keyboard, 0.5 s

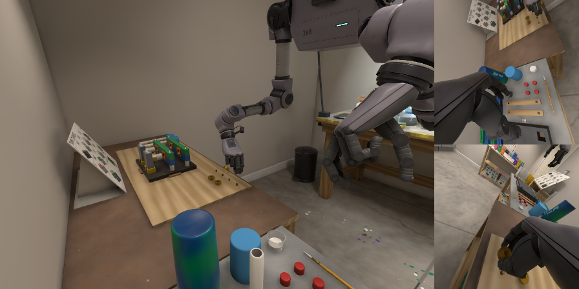R 65 399 822, 0 100 0, 28 0 -96, 20, tips 14 28 124, 22 64 125, 5 63 125, -11 40 60, -27 38 54. L 239 168 298, 17 93 -34, 87 -30 -40, 65, tips 15 -7 125, 24 -86 125, 5 -87 125, -11 -40 66, -27 -37 60. Base. Camera 466, -2 32 95, 100 5 0

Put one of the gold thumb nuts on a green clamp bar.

R> a82 r49 w60 q16 x15 thumb -1 -10 4 index 0 5 2 middle 0 5 3 ring 0 1 -3 little 0 1 -2
